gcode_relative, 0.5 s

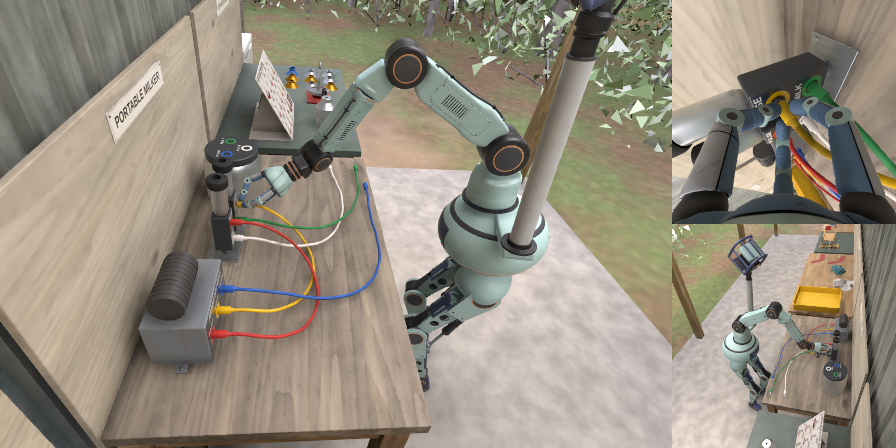R 676 210 941, 71 52 -47, -68 34 -65, 14, tips 0 -12 145, 15 7 146, -15 7 145. Base. Camera 291 1057 1607, 10 -77 -63, -98 -20 8

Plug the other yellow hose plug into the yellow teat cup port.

G91 G1 X-3.3 Y-0.9 Z-1.7 A4.0 B-12.9 C-8.8 S22.9
M100 (thumb) 0.0 -4.3 0.2
M100 (index) 3.6 2.4 0.5
M100 (middle) -1.9 1.7 0.1
